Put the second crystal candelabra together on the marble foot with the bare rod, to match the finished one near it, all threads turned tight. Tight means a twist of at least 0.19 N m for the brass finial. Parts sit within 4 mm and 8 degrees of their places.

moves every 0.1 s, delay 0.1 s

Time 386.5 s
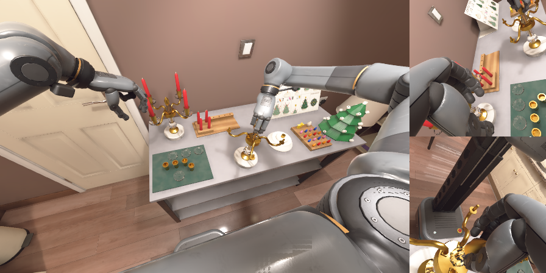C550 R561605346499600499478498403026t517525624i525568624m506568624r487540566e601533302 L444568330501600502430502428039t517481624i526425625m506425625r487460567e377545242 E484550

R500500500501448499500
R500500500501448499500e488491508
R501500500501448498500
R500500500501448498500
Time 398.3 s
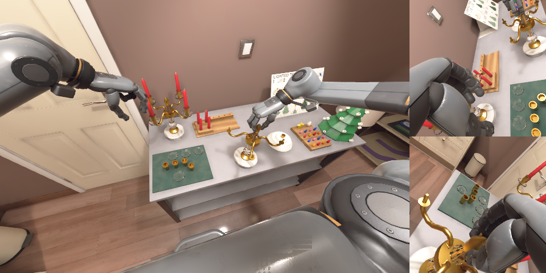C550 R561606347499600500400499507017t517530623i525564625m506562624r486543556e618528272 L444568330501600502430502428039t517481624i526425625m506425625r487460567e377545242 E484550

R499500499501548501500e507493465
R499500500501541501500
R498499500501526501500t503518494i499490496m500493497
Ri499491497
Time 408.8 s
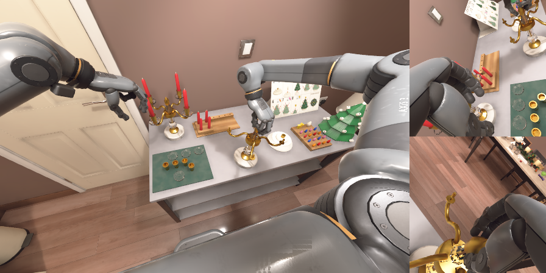C550 R561606347500600498572499430026t517526623i525568625m506568625r487540567e596530305 L444568330501600502430502428039t517481624i526425625m506425625r487460567e378545242 E484550

R500499500501448499500
R500500500501448500500
R500500500501449500500
R500500500501449499500
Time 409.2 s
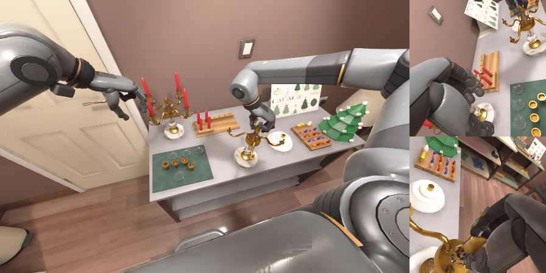C550 R561606347501600499600499501026t517526623i525568625m506568625r487540567e600525300 L444568330501600502430502428039t517481624i526425625m506425625r487460567e378545242 E484550

R500499500501449499500
R500499500501450500500
R500500499501453500500
R501500499501460500500
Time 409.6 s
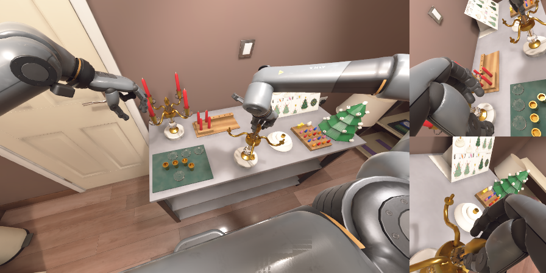C550 R561606347501600501572498569026t517525623i525568625m506568625r487540567e611524285 L444568330501600502430502428039t517481624i526425625m506425625r487460567e378545242 E484550

R501500499500476500500
hold
hold
hold
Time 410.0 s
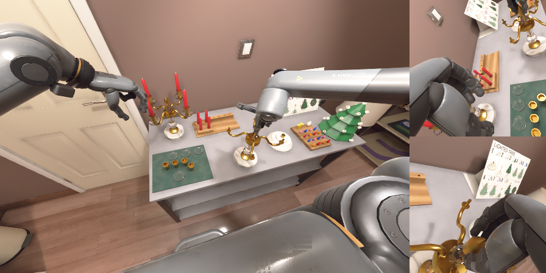C550 R561606347501600501556498583026t517525623i525568625m506568625r487540567e615525279 L444568330501600502430502428039t517481624i526425625m506425625r487460567e377545242 E484550

hold
hold
Rt500505500i500495500m500494500
R500500500500501500500
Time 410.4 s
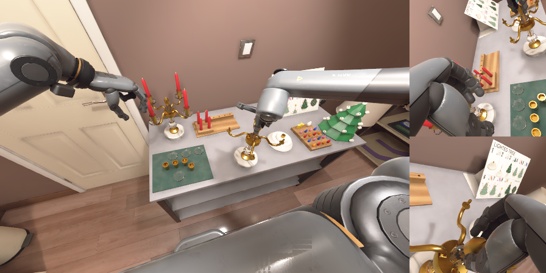C550 R561606347501600501556498583025t517526624i525567625m506567625r487540567e615525279 L444568330501600502430502428039t517481624i526425625m506425625r487460567e377545242 E484550

Rt499500500
R500500501500504500500t500504499i500499500m500499499
R500500501500517500500t502516496i500494498m500494497r500500498e491496517
R500500500500532501500t503527490i499489496m500490494r500500497
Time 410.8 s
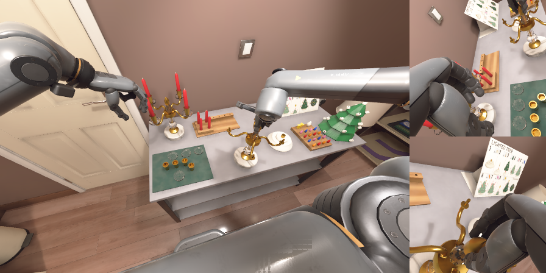C550 R561606347501600501565499576019t516528623i525564625m506562624r487540566e613524283 L444568330501600502430502428039t517481624i526425625m506425625r487460567e377545242 E484550

R500499501500544500500t504532488i499486495m500487494
R500499501500551500500t504530488r500500497e471499539
R500499501500550500500t505530488i499485495m500487495r500500497
R501498501500543500500t505528489i499486495
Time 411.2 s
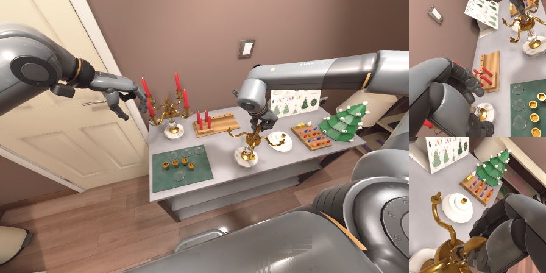C550 R561606347501600501599499516016t515530623i525563624m506562624r487540562e602524297 L444568330501600502430502428039t517481624i526425625m506425625r487460567e378545242 E484550

R501498501499526500500t506526490m500488495r500500497
Rt505524491i499488496m500489495
Rt505522493i499490497m500491496r500500497
R501499500501500500500t505520494i499491497m500492497r500501497
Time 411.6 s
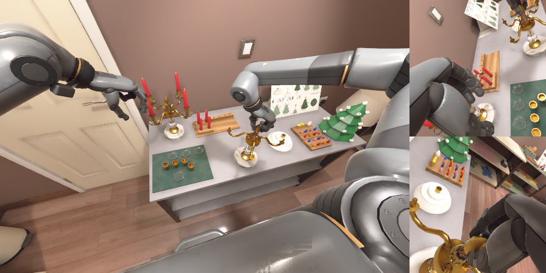C550 R561606347502600499600498493017t516529623i525563624m506562624r487540559e599525301 L444568330501600502430502428039t517481624i526425625m506425625r487460567e378545242 E484550

Rt504519494
Rt504518494i499491497m500493497
Rt504521493i499490497m500492497r500502499
R501499501500501500500t505532487i499484494m500487494r500501500
Rt506534485i499483494m500485493r500501500
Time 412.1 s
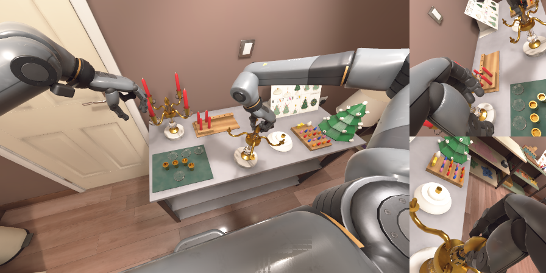C550 R561606347502600500600498493017t516529623i525563624m506561624r486543557e599525301 L444568330501600502430502428039t517481624i526425625m506425625r487460567e378545242 E484550

Rt506535485i499482494m500484493
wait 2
R500499501500501500500
R500499501500506500500
R500499501500511500500
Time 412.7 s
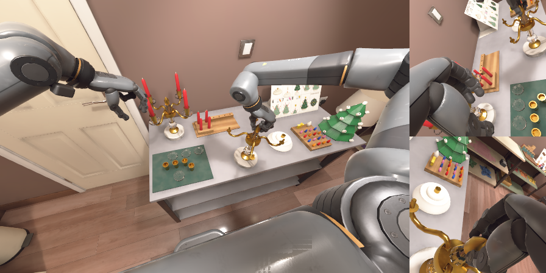C550 R561606347502600500599498489016t516529623i525563625m506561624r486543557e599525302 L444568330501600502430502428039t517481624i526425625m506425625r487460567e378545242 E484550

R501499501500515500500
R501499500500518501500
R501499500500520501500
R501499501500520500500
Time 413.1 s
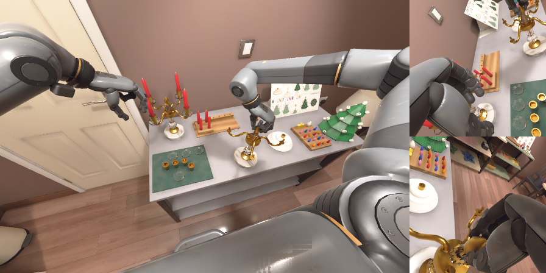C550 R561606347501600499593499464016t516529623i525563625m506561624r486543557e597527304 L444568330501600502430502428039t517481624i526425625m506425625r487460567e378545242 E484550

R501499501500519500500t507536484i499482493m500485493r500500499
R501499500500519500500
R501499500500519500500
R501499500500519500500e498501502
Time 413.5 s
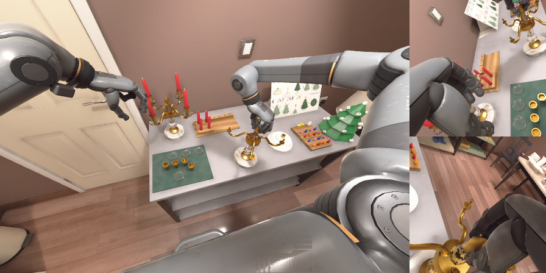C550 R561606347502600499580498440016t516530623i525563625m506561624r486543556e596529305 L444568330501600502430502428039t517481624i526425625m506425625r487460567e378545242 E484550

R501499500500519500500
R501499500500519501500
R501499500500519501500
R501499500500520500500
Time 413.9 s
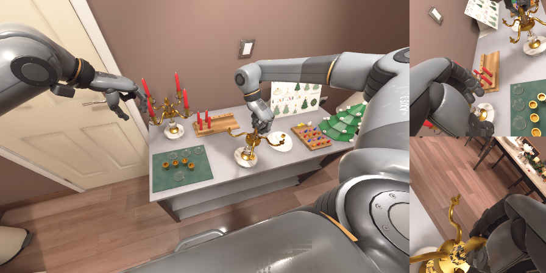C550 R561606347501600498560498420016t516530623i525563625m506561624r486543556e595530306 L444568330501600502430502428039t517481624i526425625m506425625r487460567e378545242 E484550

R501499500500520500500
R501499500500518500500t509535484
R501498500500514500500
R501498500500509501500
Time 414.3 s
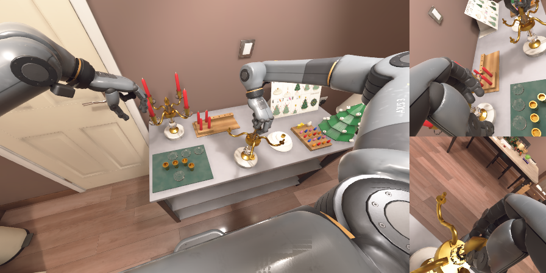C550 R561606347501600498538498407016t516530623i525563625m506561624r486543556e596532306 L444568330501600502430502428039t517481624i526425625m506425625r487460567e378545242 E484550

R501499500501507501500
R501498500501507500500
R501498500500507500500
R501499500500507500500
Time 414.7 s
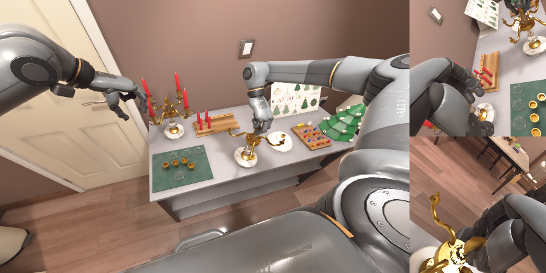C550 R561606347501600498528498404016t516530623i525563625m506561624r486543556e597532305 L444568330501600502430502428039t517481624i526425625m506425625r487460567e378545242 E484550

R501498500500507500500
R501498500500507500500
R501498500501507500500
R501498500501507501500
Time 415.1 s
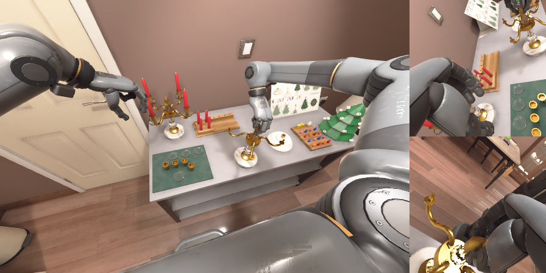C550 R561606347501600498519498402016t516530623i525563625m506561624r486543556e597533305 L444568330501600502430502428039t517481624i526425625m506425625r487460567e378545242 E484550

R501498500500507501500
R501498500500507500500
R500500499500498500500
hold
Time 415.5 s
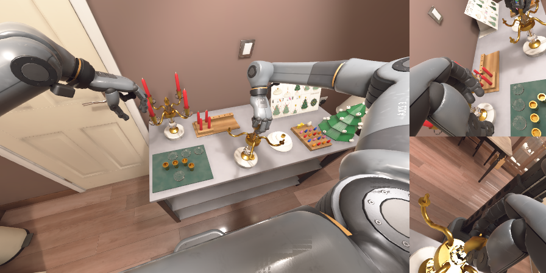C550 R561606347500600498514498401016t516530623i525563625m506561624r486543556e598533305 L444568330501600502430502428039t517481624i526425625m506425625r487460567e378545242 E484550

hold
hold
hold
R501499500501504500500
R501499500501508500500
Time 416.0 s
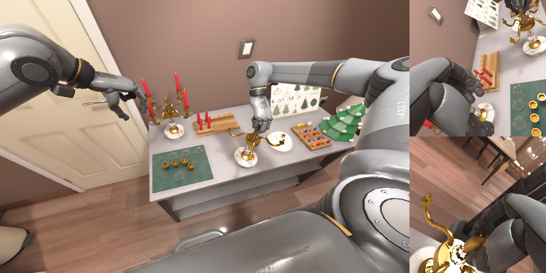C550 R561606347500600498514498401016t516530623i525563625m506561624r486543556e598533304 L444568330501600502430502428039t517481624i526425625m506425625r487460567e378545242 E484550

R501499500500511500500
R501499500500512500500t510535485
R501499499500512500500
R501498499501511500500
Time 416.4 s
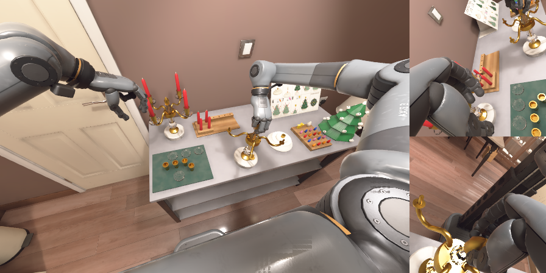C550 R561606347500600498498498400016t516530623i525563625m506561624r486543556e599534303 L444568330501600502430502428039t517481624i526425625m506425625r487460567e378545242 E484550

R501498499501507500500
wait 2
Rt505519494i499490497m500492497
Rt500500499i500499500m500499500
Rt500499500i500501500m500501500
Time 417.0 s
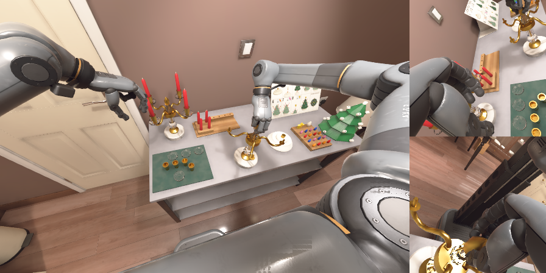C550 R561606346500600499493499400017t515529623i525563625m506561625r486543556e600534303 L444568330501600502430502428039t517481624i526425625m506425625r487460567e378545242 E484550

R501499500t501499500i500502500m500502500
Rt501499500i500502500
Rt501499500i500503500m500502500
Rt501493500i501508500m500509499r500499504
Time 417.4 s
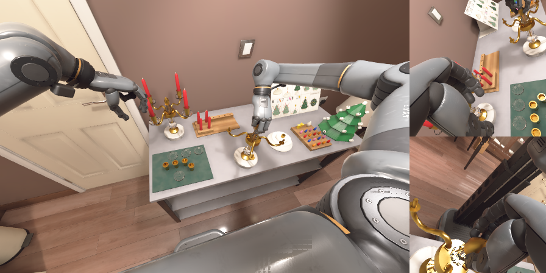C550 R561606347500600499492499400023t516526623i525566625m506564625r486543556e600534303 L444568330501600502430502428039t517481624i526425625m506425625r487460567e378545242 E484550

Rt501489500i501513500m500516499r500499505
Rt501485500i502516500m500519499r500499505
Rt500484500i502517500m500517500r500499506
Rt500486500i501513500m500512500r500499505
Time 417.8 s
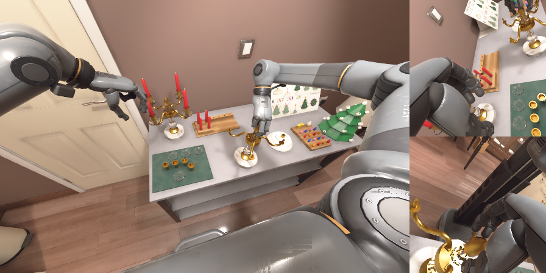C550 R561606347500600499492499400055t517512624i527583625m506584624r487541562e600534303 L444568330501600502430502428039t517481624i526425625m506425625r487460567e377545242 E484550

Rr500499505
hold
hold
hold
hold
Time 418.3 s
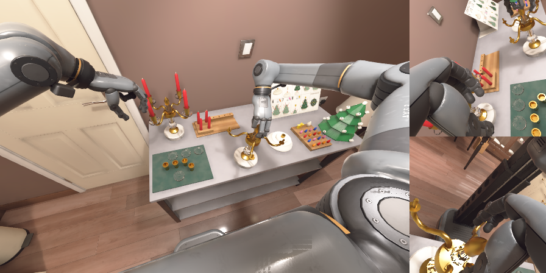C550 R561606347500600499492499400071t517503623i528590625m506590624r487540567e600534303 L444568330501600502430502428039t517481624i526425625m506425625r487460567e378545242 E484550

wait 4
R500495500
R500485499
R500478499
R500475499500499500500
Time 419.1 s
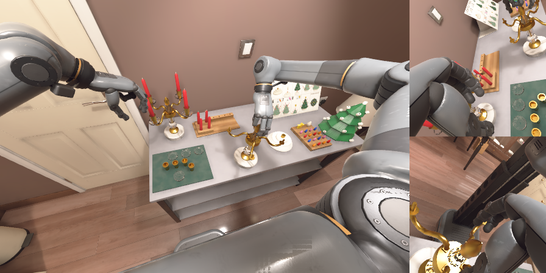C550 R561601347500600499492499400071t517503623i528590625m506590624r487540567e601532301 L444568330501600502430502428039t517481624i526425625m506425625r487460567e377545242 E484550

R496480498499495500500
R488490495499489500500
R478504492500485500500
R469516488500483500500
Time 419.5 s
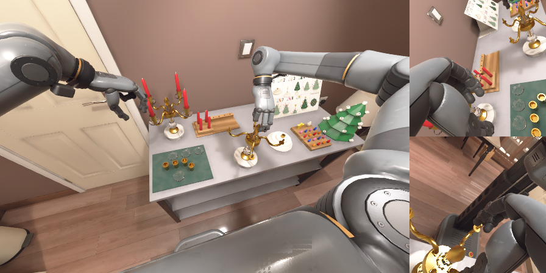C550 R556596345500600499507499400071t517503623i528590625m506590624r487540567e599531303 L444568330501600502430502428039t517481624i526425625m506425625r487460567e377545242 E484550

R463525484500482500500e482504516
R460529483500482500500
R459531482500482500500
R458533482500483500500
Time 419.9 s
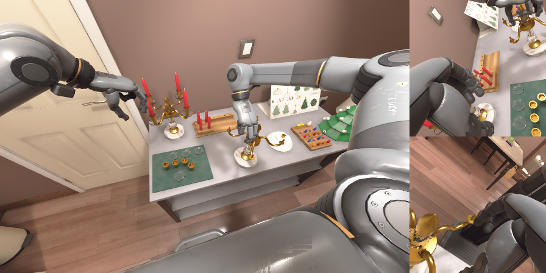C550 R539609337501600499533499406071t517503623i528590625m506590624r487540567e590534311 L444568330501600502430502428039t517481624i526425625m506425625r487460567e378545242 E484550

R458533483500484500500
R457532483500484500500
R457531483500484500500
R456530483501484501500e458514514
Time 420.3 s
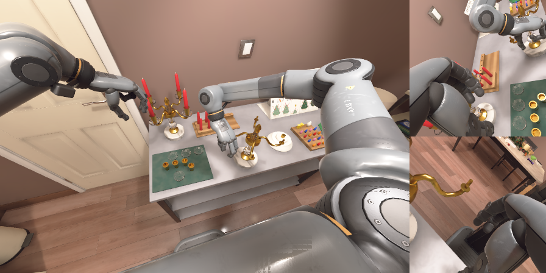C550 R521623330502600499556498417071t517503623i528590625m506590624r487540567e574542319 L444568330501600502430502428039t517481624i526425625m506425625r487460567e377545242 E484550

R455529483501484501500
R455527484500484500500
R454526484500484500500
R453525485500483501500
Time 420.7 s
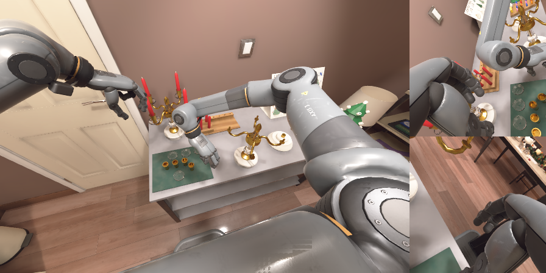C550 R501634323502600499574498433071t517503623i528590625m506590624r487540567e552549323 L444567330501600502430502428039t517481624i526425625m506425625r487460567e378544242 E484550

R451523486500483501500
R450521486501482500500
R452518488501482500500
R455516490501481501500
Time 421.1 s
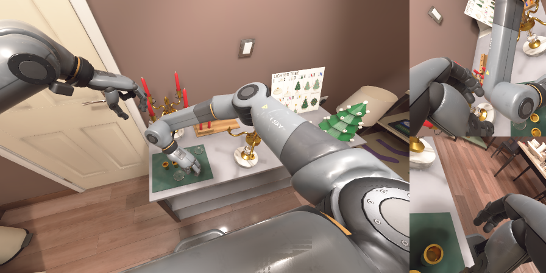C550 R480644317503600499589497455071t517503623i528590625m506590624r487540567e528557318 L444567330501600502430502428039t517481624i526425625m506425625r487460567e378545242 E484550

R464515494501482501500
R477514498500485501500
R488510500500490501500
R496504501501495501500
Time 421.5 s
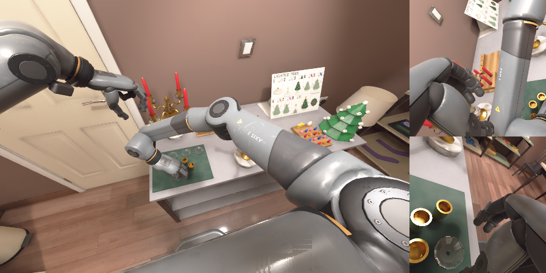C550 R468650316502600499597498476071t517503623i528590625m506590624r487540567e515561311 L444567330501600502430502428039t517481624i526425625m506425625r487460567e378545242 E484550

R500501501
hold
hold
R502507503t500502500i500501500m500499500
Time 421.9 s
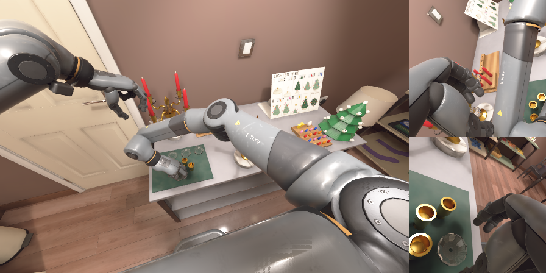C550 R468650316502600500597498478071t517503623i528590625m506590624r487540567e515561311 L444567330501600502430502428039t517481624i526425625m506425625r487460567e378545242 E484550

R504514507t500509500i500498500m500496500r500500499
R505519509t500503500i500499500m500498500r500500499
R505520508t500506500i500498500m500497500
R504519505t500498500m500501500r500500501
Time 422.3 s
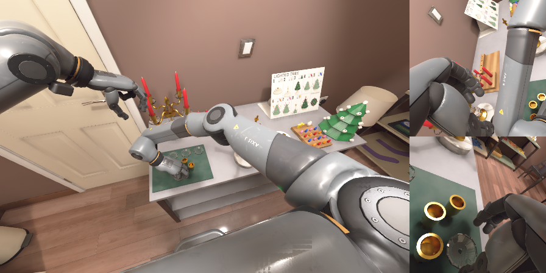C550 R470658319502600500597498478064t517508624i527589625m506588624r487540566e514566309 L444567330501600502430502428039t517481624i526425625m506425625r487460567e378545242 E484550

R502517502r500500501
R500514501500500500500t500497500m500501500
R500511500
hold
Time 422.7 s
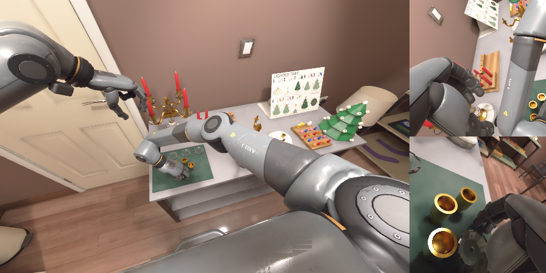C550 R470664320502600500597498478066t517506624i527589625m506588624r487540567e513570307 L444567330501600502430502428039t517481624i526425625m506425625r487460567e378545242 E484550

hold
R500500500
hold
Rt500503500i500499500m500497500
Rt500505500i500496500m500495500
Rm500495500
